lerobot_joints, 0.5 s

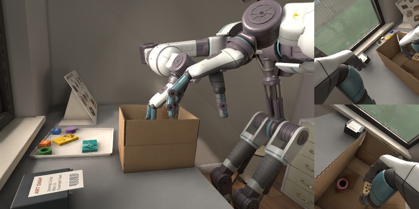R joints 105 28 -97 124 50 -91 101, 554 55 908, -18 0 -98, 98 -5 -18, 36, tips 22 27 153, 30 82 155, 6 85 154. L joints 96 82 -72 137 63 -63 45, 556 291 1044, 1 -1 -100, -97 26 -1, 119, tips 21 14 152, 30 -130 154, 6 -130 155. Torso joints 467. Base. Camera 827 718 1177, -33 -91 -25, -95 32 7
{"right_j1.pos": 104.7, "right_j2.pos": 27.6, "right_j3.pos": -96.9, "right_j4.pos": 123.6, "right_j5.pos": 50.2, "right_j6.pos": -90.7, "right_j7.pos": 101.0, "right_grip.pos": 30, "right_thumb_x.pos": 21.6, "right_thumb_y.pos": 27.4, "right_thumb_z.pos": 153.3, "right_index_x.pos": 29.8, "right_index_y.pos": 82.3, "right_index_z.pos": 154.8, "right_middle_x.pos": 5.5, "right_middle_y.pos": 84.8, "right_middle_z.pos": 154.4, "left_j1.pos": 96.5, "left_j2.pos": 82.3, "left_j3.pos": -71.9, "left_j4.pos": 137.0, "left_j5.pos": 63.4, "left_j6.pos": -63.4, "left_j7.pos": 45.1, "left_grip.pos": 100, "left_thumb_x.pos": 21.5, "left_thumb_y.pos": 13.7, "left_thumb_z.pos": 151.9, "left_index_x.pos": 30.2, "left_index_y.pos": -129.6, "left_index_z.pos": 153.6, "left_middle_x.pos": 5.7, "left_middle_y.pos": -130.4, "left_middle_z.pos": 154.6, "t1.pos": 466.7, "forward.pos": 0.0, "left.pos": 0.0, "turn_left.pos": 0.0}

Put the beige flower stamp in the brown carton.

{"right_j1.pos": 98.6, "right_j2.pos": 26.9, "right_j3.pos": -102.1, "right_j4.pos": 119.3, "right_j5.pos": 41.4, "right_j6.pos": -85.8, "right_j7.pos": 102.0, "right_grip.pos": 18, "right_thumb_x.pos": 22.5, "right_thumb_y.pos": 39.9, "right_thumb_z.pos": 151.2, "right_index_x.pos": 29.5, "right_index_y.pos": 74.2, "right_index_z.pos": 152.8, "right_middle_x.pos": 5.6, "right_middle_y.pos": 82.0, "right_middle_z.pos": 153.3, "left_j1.pos": 96.4, "left_j2.pos": 82.3, "left_j3.pos": -71.9, "left_j4.pos": 137.0, "left_j5.pos": 63.3, "left_j6.pos": -63.3, "left_j7.pos": 45.1, "left_grip.pos": 100, "left_thumb_x.pos": 21.4, "left_thumb_y.pos": 13.8, "left_thumb_z.pos": 151.9, "left_index_x.pos": 30.1, "left_index_y.pos": -129.6, "left_index_z.pos": 153.8, "left_middle_x.pos": 5.7, "left_middle_y.pos": -130.9, "left_middle_z.pos": 154.7, "t1.pos": 467.6, "forward.pos": 0.0, "left.pos": -0.1, "turn_left.pos": 0.0}
